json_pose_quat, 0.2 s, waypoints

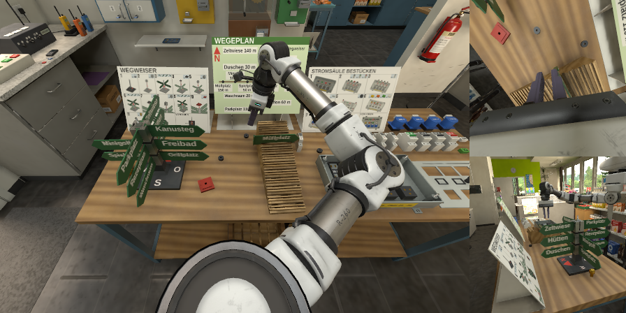R 774 -70 1043, 4 19 -98, 97 -23 0, 15. Base. Camera 247 -1 1463, 65 -1 -76, -2 -100 0
{"arm": {"position": [0.774, -0.070, 1.043], "rotation": [0.062, -0.781, -0.617, -0.075], "gripper": 0.015}, "base": [0.000, 0.000, 0.000]}

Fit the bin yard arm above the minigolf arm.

{"arm": {"position": [0.788, -0.120, 0.992], "rotation": [0.072, -0.693, -0.714, -0.068]}}
